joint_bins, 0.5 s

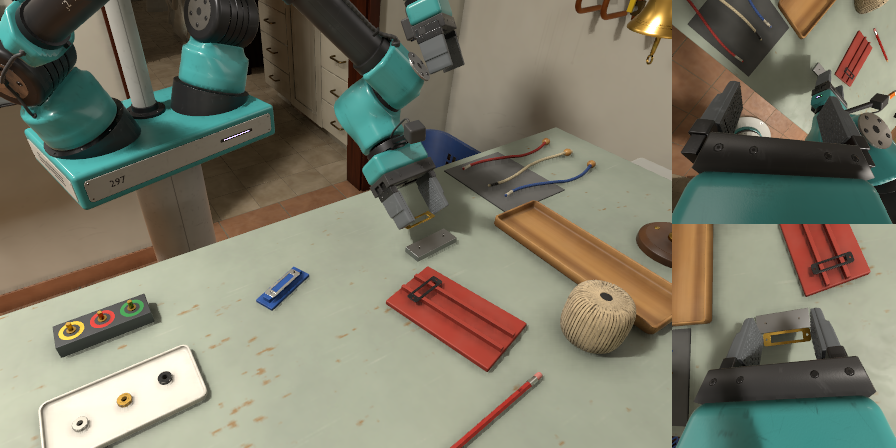R joints -31 63 84 80 -45 117, 697 102 859, 78 -14 -61, -17 -99 0, 60. L joints 6 16 131 -106 10 -64, 587 286 1020, 56 -6 -83, 33 -90 29, 94. Camera 1026 -404 1289, -57 55 -61, 70 71 0

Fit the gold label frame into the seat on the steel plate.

127 132 128 124 123 136 154 128 128 128 128 128 128 255
